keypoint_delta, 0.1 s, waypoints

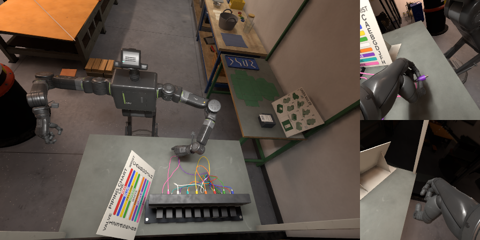R -537 893 431, 36 93 -6, -15 -1 -99, 15, tips 17 26 106, 17 68 108, 7 43 74, -10 40 66, -22 39 60. L 156 1143 525, -4 94 35, 99 -2 15, 2, tips 18 -34 106, 19 -58 107, 7 -45 63, -10 -42 56, -22 -42 51. Base. Camera 2057, 12 81 57, 99 -15 0

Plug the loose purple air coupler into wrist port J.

R500500501501500502499500493t500500500i500501500m500500499r500500499l500500500 L504477490472499498485500488t500496498i501505498m500500500r500500500l501501501 B500500499
